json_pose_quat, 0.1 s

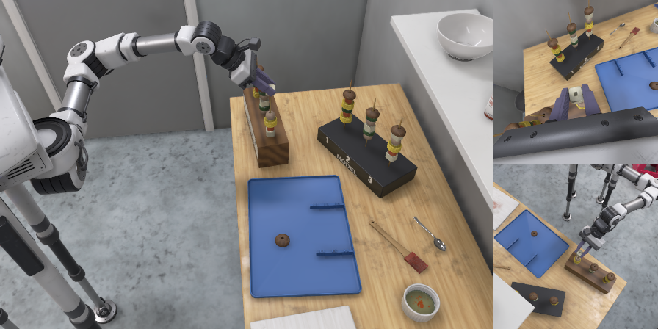R 823 -24 270, 58 -41 -71, -57 -82 0, 25. Base. Camera 277 -837 1044, 33 58 -74, 84 -54 -5
{"arm": {"position": [0.823, -0.024, 0.270], "rotation": [0.117, 0.881, -0.278, 0.365], "gripper": 0.025}, "base": [0.000, 0.000, 0.000]}

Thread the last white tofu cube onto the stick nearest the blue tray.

{"arm": {"position": [0.823, -0.024, 0.263], "rotation": [0.109, 0.887, -0.256, 0.367]}}
